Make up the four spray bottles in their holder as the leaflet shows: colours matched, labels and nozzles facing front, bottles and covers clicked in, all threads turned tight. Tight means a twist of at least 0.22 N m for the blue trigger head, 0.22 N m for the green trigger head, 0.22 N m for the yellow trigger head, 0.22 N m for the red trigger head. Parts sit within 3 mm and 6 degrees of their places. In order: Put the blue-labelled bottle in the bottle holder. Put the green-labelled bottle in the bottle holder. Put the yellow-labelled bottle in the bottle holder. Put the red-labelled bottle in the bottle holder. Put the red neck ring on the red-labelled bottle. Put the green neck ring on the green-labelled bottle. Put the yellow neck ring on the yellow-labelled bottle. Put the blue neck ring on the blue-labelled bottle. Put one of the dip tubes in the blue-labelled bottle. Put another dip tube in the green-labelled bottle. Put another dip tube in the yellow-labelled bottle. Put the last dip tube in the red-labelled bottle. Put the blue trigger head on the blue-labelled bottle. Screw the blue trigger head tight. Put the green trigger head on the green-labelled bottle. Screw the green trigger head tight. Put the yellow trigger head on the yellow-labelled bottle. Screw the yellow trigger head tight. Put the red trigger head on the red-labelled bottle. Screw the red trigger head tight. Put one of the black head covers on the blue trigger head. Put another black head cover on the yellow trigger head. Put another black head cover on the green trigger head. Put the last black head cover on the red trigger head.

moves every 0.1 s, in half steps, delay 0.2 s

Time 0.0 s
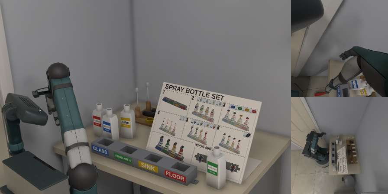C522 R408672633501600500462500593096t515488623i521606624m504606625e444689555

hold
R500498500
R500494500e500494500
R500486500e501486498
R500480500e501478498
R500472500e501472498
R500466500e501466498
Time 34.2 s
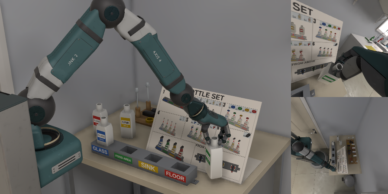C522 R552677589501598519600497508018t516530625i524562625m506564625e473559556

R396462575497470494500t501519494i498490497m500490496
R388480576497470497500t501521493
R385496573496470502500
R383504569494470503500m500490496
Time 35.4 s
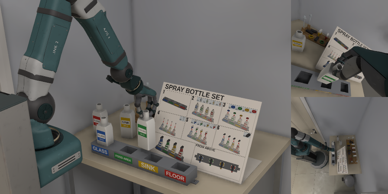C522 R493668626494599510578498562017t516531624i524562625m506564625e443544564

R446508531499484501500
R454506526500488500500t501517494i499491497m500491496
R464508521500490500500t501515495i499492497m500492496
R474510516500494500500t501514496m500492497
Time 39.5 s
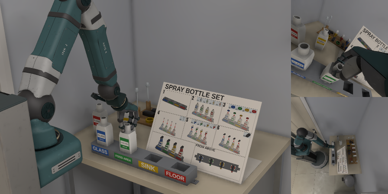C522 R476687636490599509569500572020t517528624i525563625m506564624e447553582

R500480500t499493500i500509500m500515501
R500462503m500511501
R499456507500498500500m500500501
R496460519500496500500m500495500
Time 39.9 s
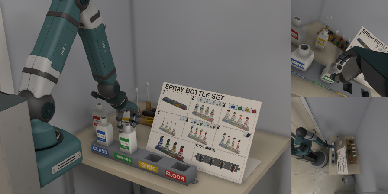C522 R476685636490599508569501572044t516518625i524575625m506579625e446552580

R493470551499492501500m500494500
R489480585499488501500
R486488611499486501500
R487490622500486500500
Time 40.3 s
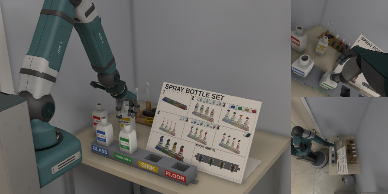C522 R475677643490599507566501575043t516518625i524576625m506576625e442549577

R491492618501488499500
R495492608501490499500
R497496593503492500500
R497500579503494500500
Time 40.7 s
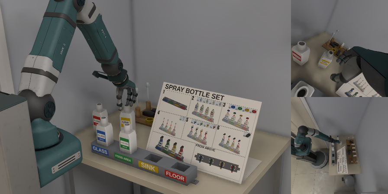C522 R474675667489599506558502581043t516518625i524576625m506575625e442554586

R498504564503496500500
R497506550503496500500
R497510533
R499510518
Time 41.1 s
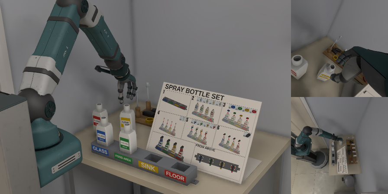C522 R474675683488599506555501584043t516518625i524576625m506575625e442561594

R500508506
hold
hold
R500500500
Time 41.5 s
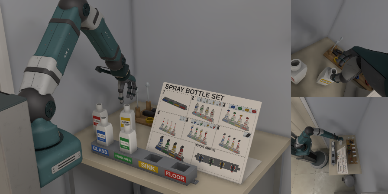C522 R474677686489599507554501584043t516518625i524576625m506575625e443565598

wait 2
R500514500
R500528500501498499500
R500534500
R500532500500500500500
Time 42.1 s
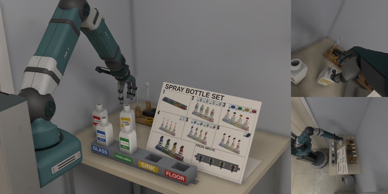C522 R474677686489599507554500584043t516518625i524576625m506575625e443565598

R501526499
R501522499
R500516500
R500510500t500505500i499496500m500495500
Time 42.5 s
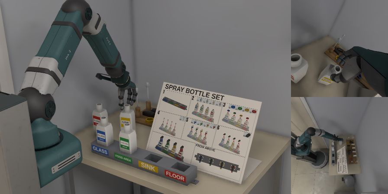C522 R474685686489599507554500584043t516518625i524576625m506575625e444569601

hold
Ri500496500m500495500
Rt499505500i500496500m500495500
Ri500496500m500495500
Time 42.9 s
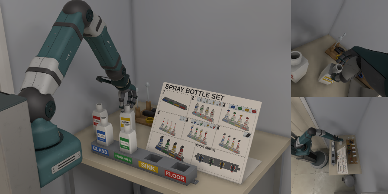C522 R474687686489599507554500584039t516520625i524574625m506573625e445570602

Rt500505500i500496500m500495500
Rt500505500i500496500m500495500
Rt500505500i500496500m500495500
Rt500502500i500496500m500499500
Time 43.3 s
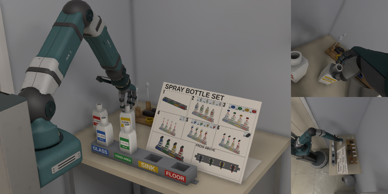C522 R474687686489599507554500584027t515526625i524568625m506566625e445570602

Rt500500499i500496500
Ri500496500
Ri500496500
Ri500495500
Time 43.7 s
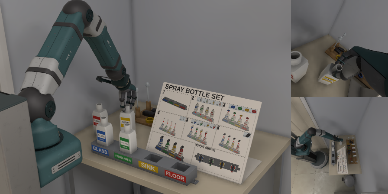C522 R474687686489599507554500584022t515527625i524564625m506565626e445570602

Rt500502500i500500499m500499500
R499500499499496499500t500505499i500500499m500497499
R497502500494484489500m500498499
R497502503491470480500i499499500m500498499
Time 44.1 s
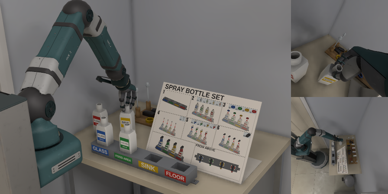C522 R474687686489599507554500584021t515526624i524560625m506564625e445570602

R494500503489462473500
R494500503491462475500
R496500502494476483500i500498500
hold
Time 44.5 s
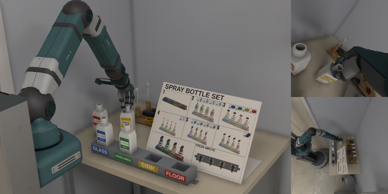C522 R474687686500600500537500593020t515528624i523562625m506564625e444570602

hold
R500500500500500500500t500505499i500497499m500497499
R500496500t501509498i499495498m500495498
R500476497t501514497i499493498m499493498
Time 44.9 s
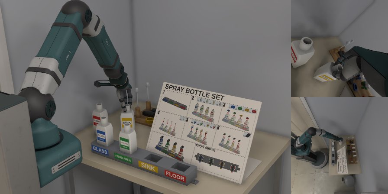C522 R474687686508600498527500596020t515528624i524562625m507564625e443570603

R503448491m499493497
R510418471500504500500t501514496
R518400448500508500500m500493497
R527396424500510500500t501515496i499493498
